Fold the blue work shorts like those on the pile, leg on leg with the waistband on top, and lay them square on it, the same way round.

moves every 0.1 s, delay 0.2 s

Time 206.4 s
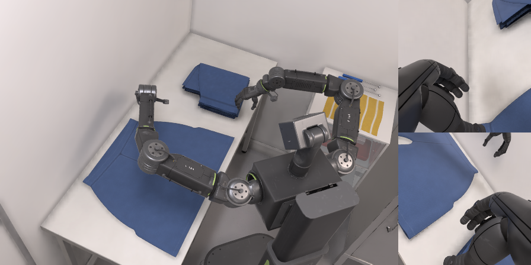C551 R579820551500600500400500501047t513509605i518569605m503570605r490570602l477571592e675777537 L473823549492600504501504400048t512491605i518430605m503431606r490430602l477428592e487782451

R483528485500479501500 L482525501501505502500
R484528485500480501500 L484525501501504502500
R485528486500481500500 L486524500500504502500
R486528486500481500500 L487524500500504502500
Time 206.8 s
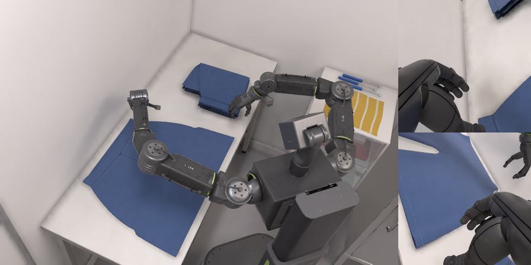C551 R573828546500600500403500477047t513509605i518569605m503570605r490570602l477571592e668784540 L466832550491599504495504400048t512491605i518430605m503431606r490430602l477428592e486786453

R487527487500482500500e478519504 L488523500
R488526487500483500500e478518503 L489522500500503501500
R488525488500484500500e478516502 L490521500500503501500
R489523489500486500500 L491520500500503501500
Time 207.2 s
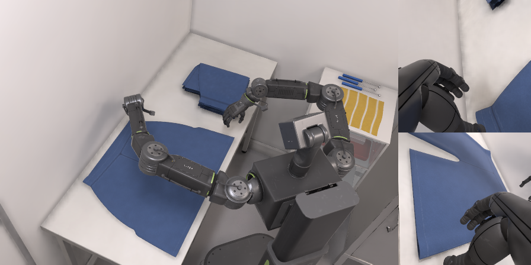C551 R568837542500600500409500458047t513509605i518569605m503570605r490570602l477571592e661790542 L462839550489599505491504400048t512491605i518430605m503431606r490430602l477428592e486790455

R490522490500487501500 L492518501501503502500
R491520490500488501500 L493517500
R492518492500489501500 L493515500500502501500
R493516492500490500500 L495513500500502501500
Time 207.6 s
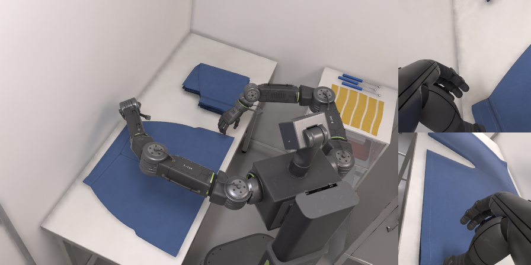C551 R564846538500600500418500442047t513509605i518569605m503570605r490570602l477571592e654796543 L458847550488599505487504401048t512491605i518430605m503431606r490430602l477428592e487795458

R496511495500493500500 L496509499
hold
hold
L502499499
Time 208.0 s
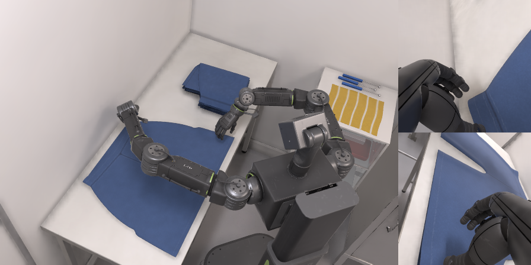C551 R562851536500600500425500434047t513509605i518569605m503570605r490570602l477571592e650800542 L456851550487599505485503401048t512491605i518430605m503431606r490430602l477428592e488798459

hold
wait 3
R502499499 L503497499
hold
hold
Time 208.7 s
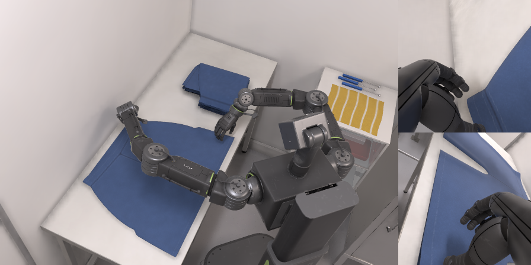C551 R562851536500600500425500434047t513509605i518569605m503570605r490570602l477571592e650800542 L456851550487599505485503401048t512491605i518430605m503431606r490430602l477428592e488798459

hold
hold
R502501499 L502501499
R502504499 L502503499
R502507499 L501506499
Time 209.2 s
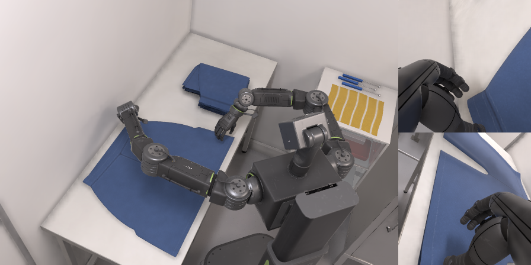C551 R562851536500600500425500434047t513509605i518569605m503570605r490570602l477571592e650800543 L456851550487599505485503401048t512491605i518430605m503431606r490430602l477428592e488798459

R501509500 L500508500499500500500
R501511500 L500510500
R502512500 L500512500498500500500
R502513500 L500513499
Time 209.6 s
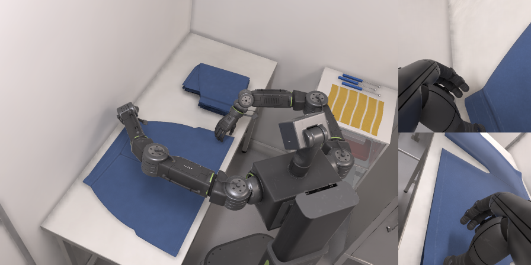C551 R562853536500600500425500434047t513509605i518569605m503570605r490570602l477571592e650801543 L456853551487599505485503401048t512491605i518430605m503431606r490430602l477428592e488798459

R502513500 L501513499
R502513500 L501512499499500500500
R502512499 L501511499
R502510499 L500509500499500500500
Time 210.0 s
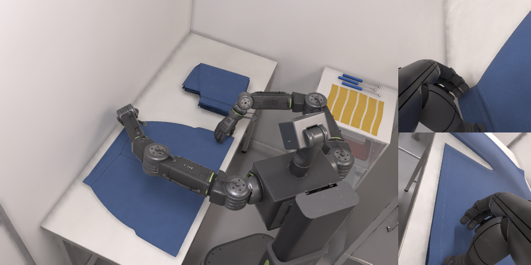C551 R562857536500600500425500434047t513509605i518569605m503570605r490570602l477571592e650803542 L455857551488599503485502401048t512491605i518430605m503431606r490430602l477428592e489801461

R502508499 L500507499
L501505499
L501504499m500500499
hold
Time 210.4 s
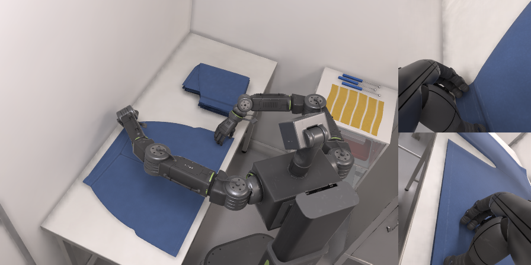C551 R562860536500600500425500434047t512510605i517570605m503570605r490570602l477571592e650805542 L455860551488599503485501401048t512491605i518430605m503431606r490430602l477428592e489803463

Rt501499500
hold
Lm500499500
Rt501502500i500497501m500497501r500497500l500498500 Lt500497500i500503500m500502500r500503500l500503500
R500502499t501505500i500495500m500495500r500495500l500495500e498497500 L500502498t500495500i500505500m500505500r500505500l500505500
R499502499r500495500 L500501497r500505500l500505500
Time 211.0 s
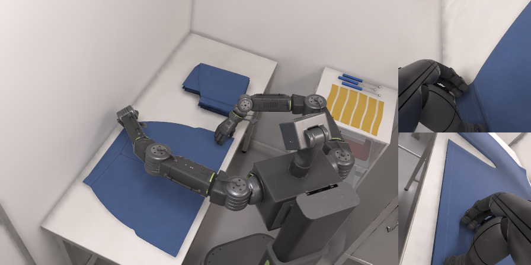C551 R562860536500600500425500434047t512510605i517569605m503569605r490569602l477571592e650806542 L455860551488599502485501401048t512491604i517430605m503431605r490430602l477429592e490803463

R498502498t500505500i500495500m500495500r500495500l500496500 L500501496i500505500m500504500r500505500l500505500
R498502498t500504500i500495500m500495500r500495500l500495500 L500501496t500495500i500505500m500504500r500505500l500505500
R498502497t500504500i500495500m500495500r500495500 L500501495t500495500i500505500m500504500r500505500l500505500
R498502497t500504500i500495500m500495500r500495500l500495500 L500501495t500495500i500505500m500504500r500505500l500505500
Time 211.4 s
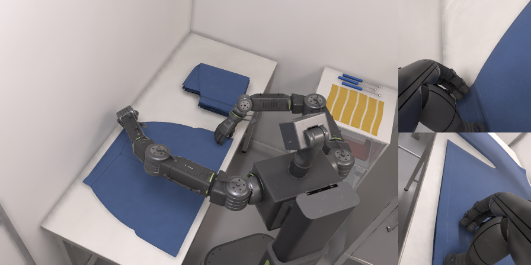C551 R562860535500600500425500434040t513513605i517565605m503565605r490564602l477566592e650805542 L455860550488599502485501401041t512489604i517435605m503435605r490436602l477435592e489803463

Rt500505500i500495500m500495500r500495500l500495500 L500502495t500495500i500505500m500504500r500505500l500505500
R498502497t500505500i500495500m500495500r500495500l500495500 L500502495t500495500i500505500m500504500r500505500l500505500
Rt500505500i500495500m500495500r500495500l500495500 L500502495t500495500i500505500m500504500r500505500l500505500
R498502497t500505500i500495500m500495500r500495500l501495500 L500502495t500495500i500505500m500504500r500505500l500505500e499496499
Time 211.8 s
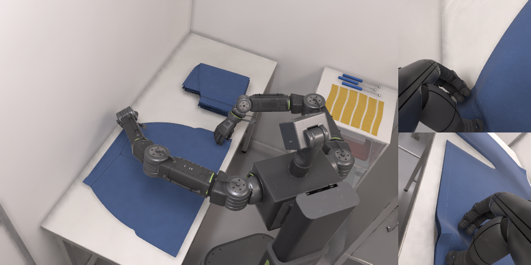C551 R561860535500600500425500434030t512517605i517560605m503560605r490556602l476558592e649804542 L455860549488599502485501401031t513484605i517440605m503441605r490443602l477442592e488802461

R498502498t500506500i500494500m500495500r500495500l501494500 L500502495t500495500i500505500m500504500r500505500l500505500e499497499
R498502498t500506500i500494500m500495500r500494500l500494500 L500502495t500495500i500506500m500504500r500505500l500505500
R499502498t500506500i500494500m500495500r500494500l500495500 L500502495t500494500i500506500m500504500r500505500l500505500
R499502497t500506500i500493500m500494500r500494500l500495500 L500502495t500494500i500506500m500504501r500506500l500506500
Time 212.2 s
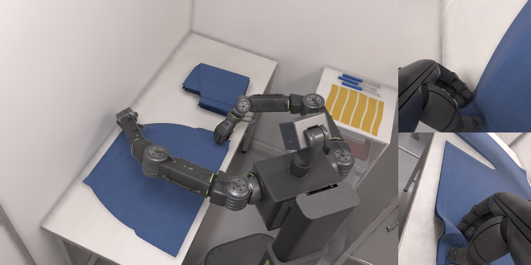C551 R560860534500600500425500434021t512522605i517556606m503556605r490551602l477552592e648804542 L455860548488599503485501401023t512480605i517444606m503445605r490449602l476448592e488801460

R499502497t500506500i500493500m500494500r500494500l500494500 L500502495t500494500i500507500m500504501r500506500l500506500
R498503497t500507499i501492499m500494499r500494500l500494500 L500502496t500494500i500507500m500505500r500506500l501506500
Rt500507499i501491499m500494499r500494500l500494500 Lt500493499i500508499m500506499r500506499l501506500
R500503499t501507500m500494500l500495500 Lt500492499i500508498m500506499r500506499
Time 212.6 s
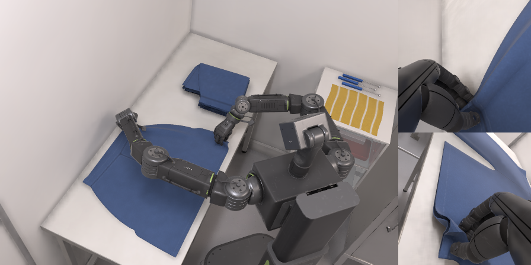C551 R559860533500600500425500434008t512529605i517549606m503549606r489543603l476545592e647804542 L455860546488599503485501401011t513475605i517452606m504451606r489456603l476456592e487801458

Ri500498499m500495500 Lt500494499i500508498m500505500
Rt501503499m500494500 Lt500497499m500505500
Rm501493499 Li500502499m500506499
Rt503523492i499486496m501494497 Lm500506499
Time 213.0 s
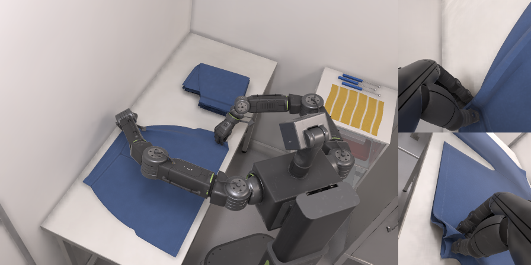C551 R559860533500600500425500434003t511530606i518547606m503545606r489539603l476540592e647804542 L455860546488599503485501401005t513474605i518456606m503456606r489461602l477460592e487801458

Rt506539480i498478491m501491494r500499499 Lt502478493i499511496m500505497
Rt509549466i497472484m501488491 Lt504462481i498521490m501508494
Ri496472484m502486492 Lt507453469i497527484m502512491
Rm502486492r502492496 Li497527484
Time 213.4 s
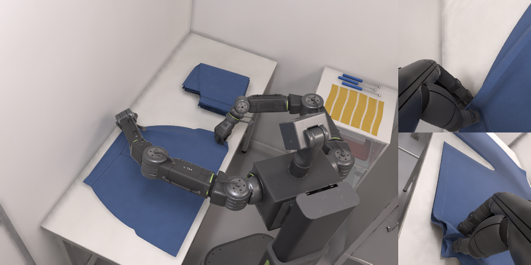C551 R559860533500600500425500434000t511531605i518545606m502544606r489540603l476540592e647804542 L455860546488599503485501401003t513473605i518457606m503458606r489462602l477460592e487801458

hold
Lm502514492
Lt508455469
hold
hold
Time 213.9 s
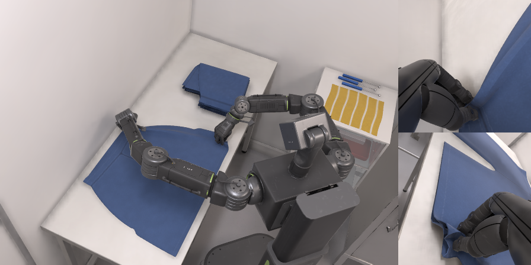C551 R559860533500600500425500434000t511532605i518545606m503545606r488540603l476540592e647804542 L454860546488599503485501401001t513471604i518457606m503457605r489461602l477460592e487801458

R501499499 L501500498t507455469
R500493498 L500497498
R500485497 L500493497
R499478495501500500500 L500489496501500500500
R499472493 L500485495502500501500
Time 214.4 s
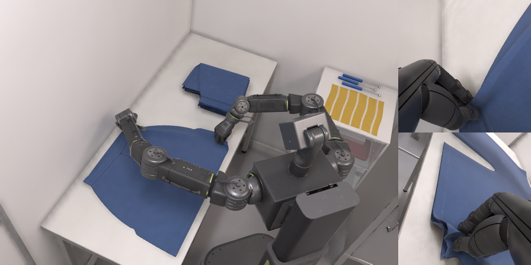C551 R559859533500600500425500434000t511532605i518545606m503545606r488540603l476540592e647804542 L454860546488599502485501401001t513471605i518457606m504457606r489461602l477460592e487800458

R499469492 L500482494
R498467491501500499500 L500481493502500501500
R498465491e496478499 L499480493502500500500
R496463488e495475498 L499478493503500500500
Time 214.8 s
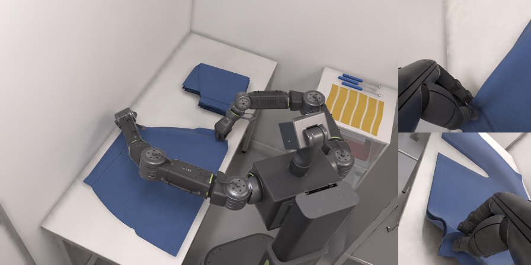C551 R558850531500600501425501434000t511532605i518545606m503545606r488540603l476540592e647799542 L454855544487599504485502401001t513471604i518456606m504457606r489461602l477460592e486798454

R495461486501500500500 L498478491
R494459483501500500500 L498477490503500500500
R493458481 L497477488
R492458478501500499500 L496476487503501500500
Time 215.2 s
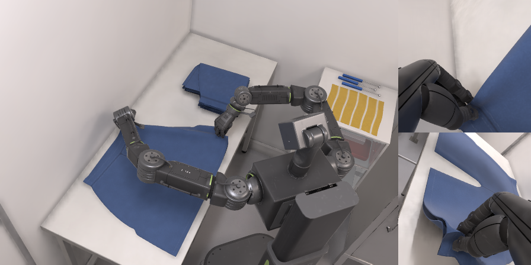C551 R556838527501600502425502434000t511532605i518545606m503545606r488540603l476540592e645791541 L453848542487599507485505401001t513471604i518456606m504457606r489461602l477460592e484796450

R491459475501500499500 L495476485503501500500
R489459472e485473492 L495476484503501500500
R488460469501500500500 L494477483503500500500
R487461466501500500500 L494478482503500500500
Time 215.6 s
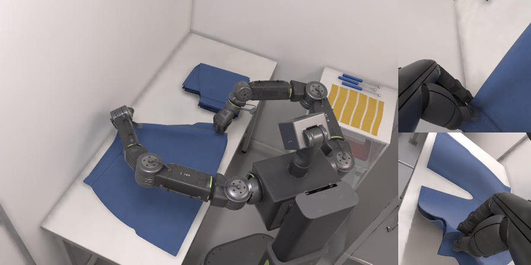C551 R553825520502600503425503434000t511532605i518545606m503545606r488540603l476540592e642784540 L451841538487599510485508402001t513470604i518456606m504457606r489461602l477460592e483795444

R487463465501500500500 L493479481503500500500
R486465464501500499500 L493480479503500500500
R485468462 L492481479503500500500
R484471461501500500500e476476483 L492483478503500500500
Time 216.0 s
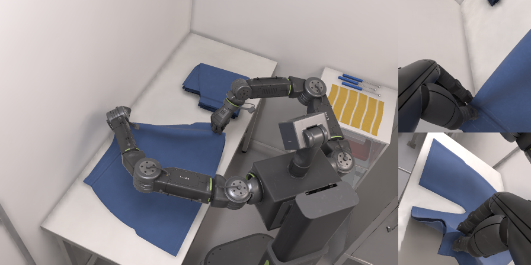C551 R549815511502600504425504434000t511532605i518545606m503545606r488540603l476540592e638777537 L449836533487598513485511402001t513470604i518456606m504457606r489461602l477460592e482794440

R484474460501500500500 L491485478503500500500
R484478461 L492487478503501499500i496528483
R485482461501500500500 L492489478
R485485462501500500500 L492491478502501499500
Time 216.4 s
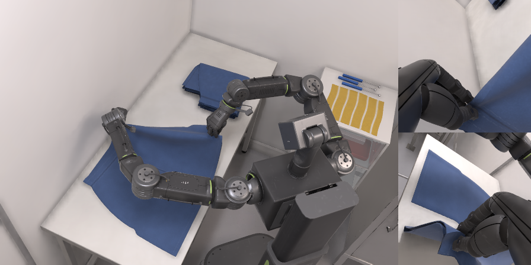C551 R543805497503600506425506434000t511532605i518545606m503545606r488540603l476540592e629768531 L446830526487598517485515402001t513470604i518456606m504457606r489461602l477460592e482793432

R485488462501500500500 L492493479502500499500
R486490464501500500500 L492493480502500500500m501515491
R487492465e479485479 L493494481502500500500
R488493468501500500500e483482477 L494495482502500500500
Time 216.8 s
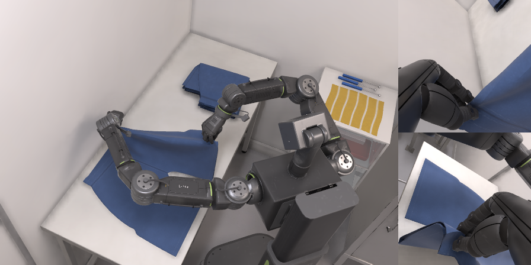C551 R539801487503600507425507434000t511532605i518545606m503545606r488540603l476540592e624765526 L444828520488598519484517403001t513470604i518456606m504457606r489461602l477460592e482794428

R489494471e484482477 L495496484
R490495474e485487479 L495497485502500499500
R491496477 L496497487
R494497482 L497497490
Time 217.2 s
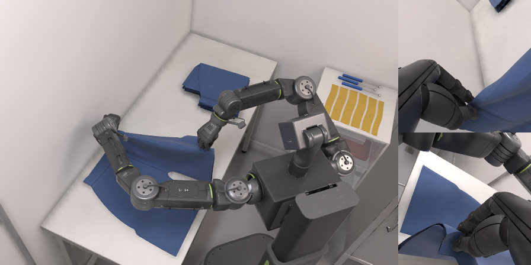C551 R534799477504600508425508434000t511532605i518545606m503545606r488539603l476540592e618758518 L441827515489597521484519403001t513470604i518456606m503457606r489462602l477460592e482795422

R497498489
hold
hold
hold
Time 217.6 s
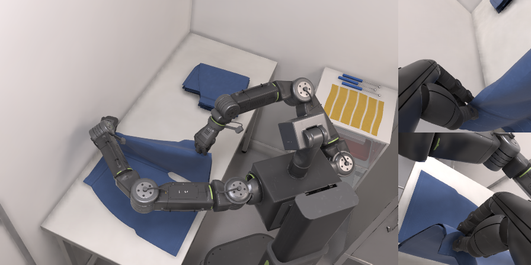C551 R532799472504600508425508434000t511532605i518545606m503545606r488539603l476540592e615757515 L440827512489597522484520403001t513470604i518456606m503457606r489462602l477460592e482795421

hold
hold
hold
hold
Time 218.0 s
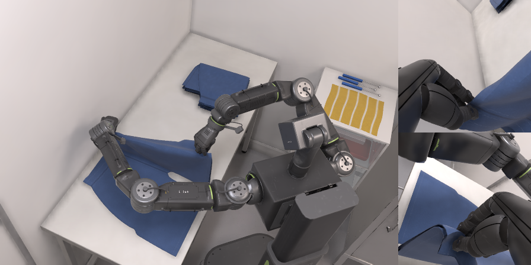C551 R532799472503600508425508434000t511532605i518545606m503545606r488539603l476540592e615757515 L440827512489597522484520403001t513470604i518456606m503457606r489462602l477460592e482795421

hold
hold
hold
hold
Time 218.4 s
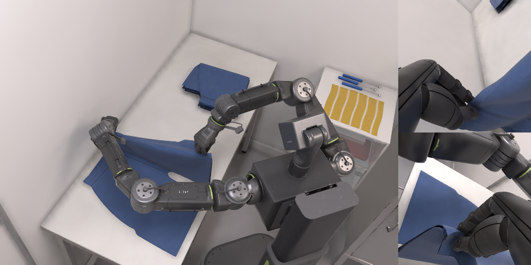C551 R532799472503600508425508434000t511532605i518545606m503545606r488539603l476540592e615757515 L440827512489597522484520403001t513470604i518456606m503457606r489462602l477460592e482795421

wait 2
R503499500 L502499500
R504499501 L504499503 B500501501
R505499503 L506499506500501501500 B499503503
R507499505501501500500 L508499509 B498504505
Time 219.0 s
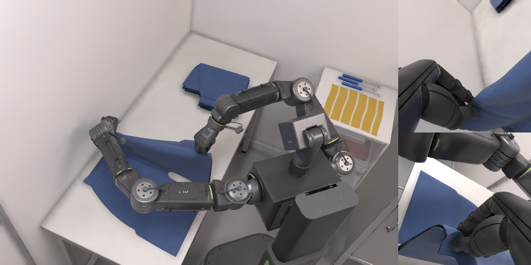C551 R532799472503600508425508434000t511532605i518545606m503545606r488539603l476540592e615757515 L440827512489597522484520403001t513470604i518456606m503457606r489462602l477460592e482795421

R508499507501502499500 L510499512501502500500 B498505507
R511499510 L513498516501502500500e500495511 B497507508
R513499513500503500500 L516498520500502500500 B497508510
R514499515500503500500 L519499523500503500500 B497509511
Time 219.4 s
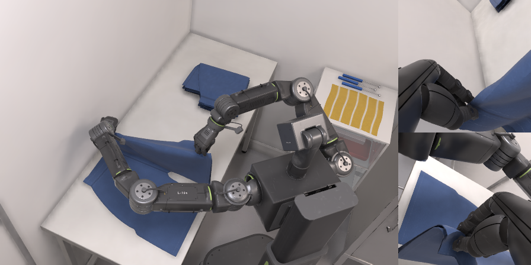C551 R532799472504600508426508434000t511532605i518545606m503545606r488539603l476540592e614757515 L439827511489597522484520403001t513470604i518456606m503457606r489462602l477460592e480795419

R517499516500503500500 L521499526500503500500 B496510512
R518499519500503500500 L523499530500504500500 B495511513
R520499520500504500500e521499512 L525499532500504500500 B495512515
R521499521500504500500e523498512 L528498534500504500500 B495513516
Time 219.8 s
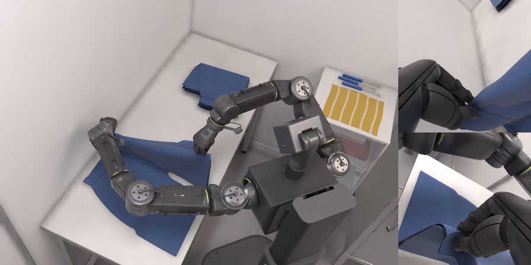C551 R531799471503600508426508434000t511532605i518545606m503545606r488539603l476540592e613757516 L439827511489597522485520403001t513470604i518456606m503457606r489462602l477460592e477793416

R522499523500504499500 L529499537500504501500 B495513517
R523499525500504499500 L530499539501504501500 B495514518
R526499526500505499500 L532499541501505501500e501493532 B494515519
R526499527500505500500 L533498543501505500500 B494516519
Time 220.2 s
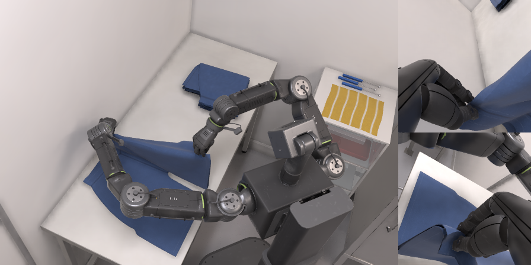C551 R531799471503600508426508433000t511532605i518545606m503545606r488539603l476540592e612756517 L438827510489597521485520403001t513470604i518456606m503457606r489462602l477460592e473792413

R526499527500505500500 L534498543500505500500 B493516519
R527499528500505500500 L535498545500505500500 B493516520
R528500529500506500500e533502513 L536499546500506500500 B493516520
R528499529500506499500e533502512 L536498546501506500500 B494516521
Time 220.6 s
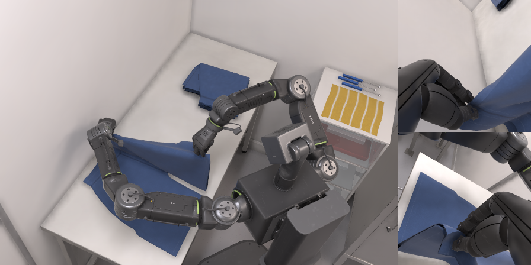C551 R531799470503600508426508433000t511532605i518545606m503545606r488539603l476540592e612757517 L438827510489597522485520403001t513470604i518456606m503457606r489462602l477460592e469790411

R528499530500506499500e534502512 L536499547501506500500 B494516521
R527499529501505499500e533504512 L536499547501505500500 B493516521
R527499529501505500500e533505512 L535499546500505500500 B493517520
R528499528501505500500e533507511 L535499545500505501500 B494516520
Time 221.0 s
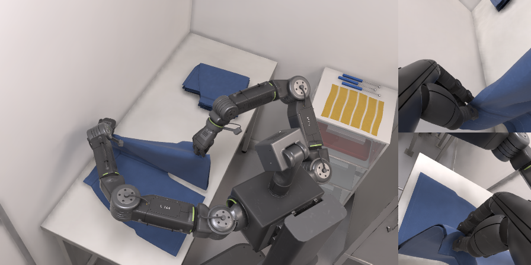C551 R531799470503600508426508433000t511532605i518545606m503545606r488539603l476540592e612757517 L438827509489597522485520403001t513470604i518456606m503457606r489462602l477460592e467790410

R527499528500505500500e533507511 L534499544500505501500 B494516519
R526500528500505499500 L534499544501505501500 B494515519
R525499527500505499500 L533498542501505500500 B494515518
R524499525500505499500 L531499539501505500500 B494514517
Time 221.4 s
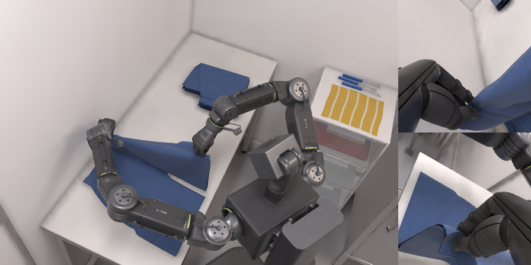C551 R531799470503600508426508433000t511532605i518545606m503545606r488539603l476540592e612759516 L438827509489597521485520403001t513470604i518456606m503457606r489462602l477460592e466789409

R523499524500504500500 L529499538500504500500e516500537 B495513516
R521499522500504500500 L528499536500504501500e516500536 B495512516
R520499521500504500500 L526499534500504501500e516500534 B496511515
R519500519 L524498531 B496511513
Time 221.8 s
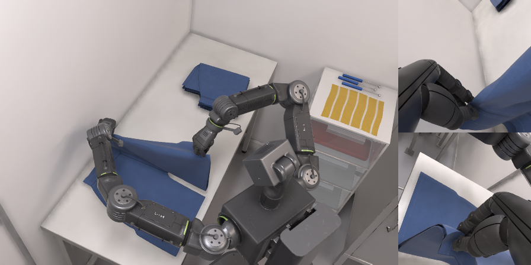C551 R531799470503600508426508433000t511532605i518545606m503545606r488539603l476540592e612762514 L438827509489597522485520403001t513470604i518456606m503457606r489462602l477460592e466789409

R517499517500503500500 L521498527501503500500 B496510511
R515500515500503500500 L519499524501503500500 B496508510
R513499513 L517499521 B497507509
R512500511501502499500 L515499518500502501500 B498506507
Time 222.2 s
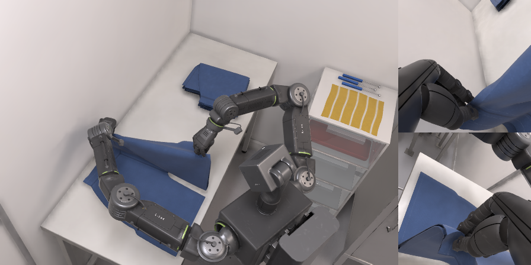C551 R531799471503600508426508433000t511532605i518545606m503545606r488539603l476540592e613764513 L438827510489597522485520403001t513470604i518456606m503457606r489462602l477460592e467789410

R509499510 L512499514 B499505506
R506499506500502500500e508500499 L509500510500501500500 B499503504
R505499504500501500500 L506499506 B499502503
L504499503
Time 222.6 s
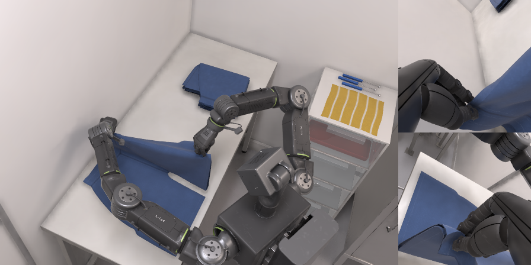C551 R532799471504600508426508433000t511532605i518545606m503545606r488539603l476540592e613765513 L439827511489597522485520403001t513470604i518456606m503457606r489462602l477460592e468790411

hold
hold
hold
hold
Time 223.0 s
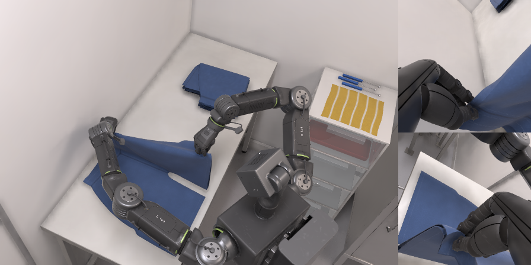C551 R532799472504600508426508434000t511532605i518545606m503545606r488539603l476540592e614765512 L439826511489597522485520403001t513470604i518456606m503457606r489462602l477460592e469790412

hold
hold
hold
hold
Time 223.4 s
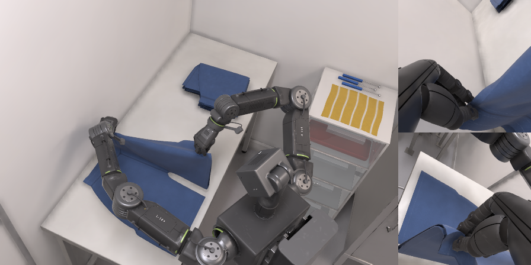C551 R532799472504600508426508434000t511532605i518545606m503545606r488539603l476540592e614765512 L439827512489597522485520403001t513470604i518456606m503457606r489462602l477460592e469790412

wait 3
R499499494 L500499496
R496500489501500499500 L499500493501500499500
R494500483502500499500 L497500490502500499500
R492500480503500499500 L496500488
